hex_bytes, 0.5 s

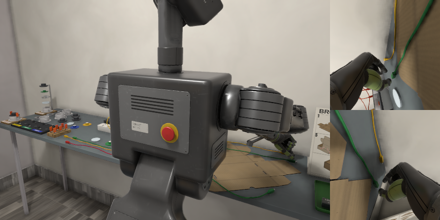R 601 506 1052, 62 70 -35, 51 -2 86, 9, tips 15 30 124, 15 64 125, 7 43 74, -10 40 66, -21 39 60. L 164 506 1303, -63 68 39, -52 2 -86, 9, tips 15 -30 125, 15 -64 125, 7 -44 74, -10 -41 66, -21 -39 60. Base. Camera 1339, 0 26 97, 100 0 0

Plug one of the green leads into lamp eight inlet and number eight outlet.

8BA7F289A7E67DB7F3E8880080080080080080080080080080080080080080080089B8128BA8028237F7E95800800800800800800800800800800800800800800800800800800
